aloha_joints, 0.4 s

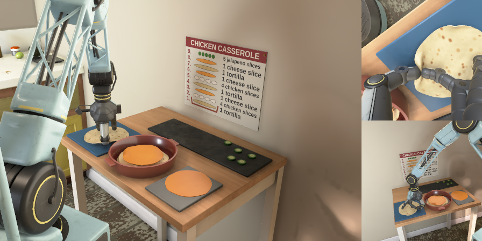R joints -13 35 17 107 -15 38 1, 639 296 879, 3 3 -100, 78 62 4, 0, tips 0 -14 158, 30 111 168, 0 9 160, -30 110 167. Torso joints 458. Base. Camera -273 -534 1496, 80 44 -40, 49 -87 2
[-0.231, 0.615, 0.305, 1.869, -0.268, 0.655, 0.018, 0.00, 0.000, -0.014, 0.158, 0.030, 0.111, 0.168, 0.000, 0.009, 0.160, -0.030, 0.110, 0.167, 0.458, 0.000, 0.000, 0.000]

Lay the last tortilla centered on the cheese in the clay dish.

[-0.227, 0.595, 0.319, 1.824, -0.252, 0.721, 0.006, 0.00, 0.000, -0.010, 0.156, 0.030, 0.099, 0.175, 0.000, 0.001, 0.156, -0.030, 0.098, 0.174, 0.458, 0.000, 0.000, 0.000]
